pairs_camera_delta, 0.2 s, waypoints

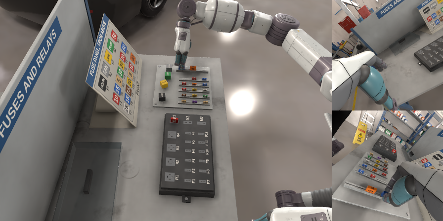R 75 -216 1293, -3 70 72, -24 69 -68, 0, tips 21 45 154, 24 71 155, 9 54 92. L 236 273 578, -1 63 77, 100 4 -1, 119, tips 22 14 152, 30 -130 154, 6 -130 154. Camera 905, 1 -63 -77

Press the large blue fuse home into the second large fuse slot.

R: position x=+0 y=+0 z=+0 thumb thumb_x=+1 thumb_y=+10 thumb_z=-4 index index_x=+2 index_y=-9 index_z=-4 middle middle_x=+0 middle_y=+0 middle_z=-3 | L: position x=+0 y=+0 z=+0
